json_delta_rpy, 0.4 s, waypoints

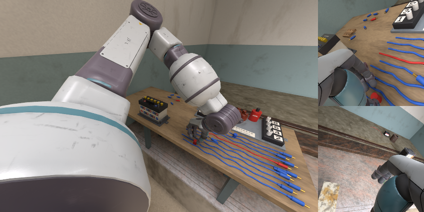R 805 -215 359, 0 0 -100, 100 -1 0, 119, tips 21 -14 152, 30 130 154, 6 130 155. L 521 404 45, 0 0 -100, 0 -100 0, 27, tips 22 -34 153, 33 -81 155, 9 -82 155. Base. Head 70 31. Camera 193 84 497, 29 80 -52, 94 -34 0

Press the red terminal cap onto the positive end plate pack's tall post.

{"right": {"position": {"x": -0.1, "y": 0.1, "z": 0.0}}, "left": {"position": {"x": 0.2, "y": 0.0, "z": -15.1}, "rotation": {"roll": 0.0, "pitch": -0.1, "yaw": 0.0}, "thumb": {"thumb_x": 0.2, "thumb_y": -0.4, "thumb_z": 0.2}, "index": {"index_x": 0.0, "index_y": 0.1, "index_z": 0.0}, "middle": {"middle_x": 0.0, "middle_y": -0.2, "middle_z": 0.1}}}
